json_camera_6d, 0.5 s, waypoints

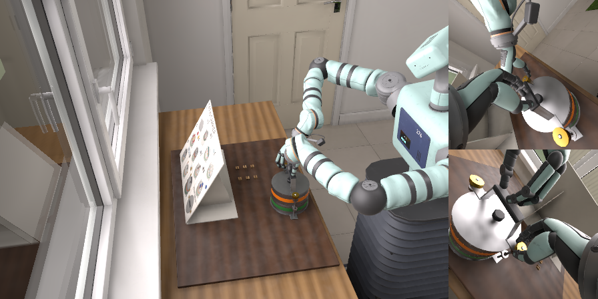R 239 61 1598, 5 80 60, -93 25 -26, 15, tips 11 26 104, 20 50 104, 5 57 105. L 243 75 1496, 4 79 61, 9 60 -79, 15, tips 12 -26 104, 20 -53 105, 6 -55 105. Base. Camera 1954, -4 -79 -61
{"right": {"position": [0.239, 0.061, 1.598], "rotation": [0.355, 0.552, -0.754, -0.934, 0.248, -0.258], "gripper": 0.015, "thumb": [0.011, 0.026, 0.104], "index": [0.020, 0.050, 0.104], "middle": [0.005, 0.057, 0.105]}, "left": {"position": [0.243, 0.075, 1.496], "rotation": [0.995, -0.091, 0.048, 0.094, 0.602, -0.793], "gripper": 0.015, "thumb": [0.012, -0.026, 0.104], "index": [0.020, -0.053, 0.105], "middle": [0.006, -0.055, 0.105]}, "base": [0.000, 0.000, 0.000]}

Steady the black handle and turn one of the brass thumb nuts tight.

{"right": {"position": [0.236, 0.062, 1.598], "rotation": [-0.011, 0.606, -0.795, -0.999, 0.031, 0.037], "gripper": 0.000, "thumb": [0.015, 0.052, 0.093], "index": [0.018, 0.041, 0.100], "middle": [0.005, 0.037, 0.097]}, "left": {"position": [0.242, 0.084, 1.502], "rotation": [0.995, -0.094, 0.045, 0.093, 0.602, -0.793], "gripper": 0.017, "thumb": [0.012, -0.026, 0.104], "index": [0.020, -0.057, 0.106], "middle": [0.005, -0.055, 0.106]}, "base": [0.000, 0.000, 0.000]}
